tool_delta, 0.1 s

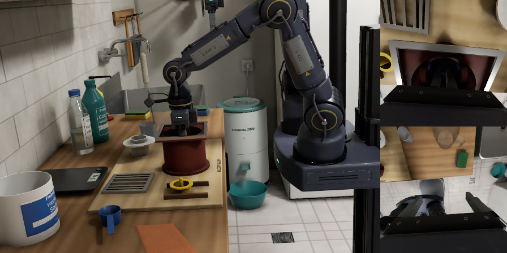R 77 128 1714, 0 100 0, 6 0 100, 110. L -53 419 1220, 0 100 0, 6 0 100, 11. Base. Camera 491, -2 28 96, 100 8 0

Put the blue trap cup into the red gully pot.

R500500500500500500500 L500500502500500500519 B500500500
